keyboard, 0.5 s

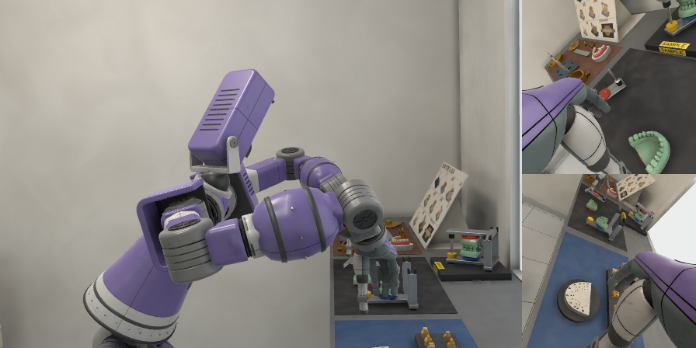R 186 376 1040, 0 100 0, 47 0 88, 85, tips 15 -3 125, 21 97 125, 4 97 125, -13 97 121. L 253 450 1680, -1 100 0, -45 0 -89, 87, tips 15 4 125, 21 -97 125, 4 -97 125, -12 -99 122. Base. Camera 558, -1 12 99, 100 6 0

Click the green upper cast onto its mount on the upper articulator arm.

L> d12 f23 s14 q6
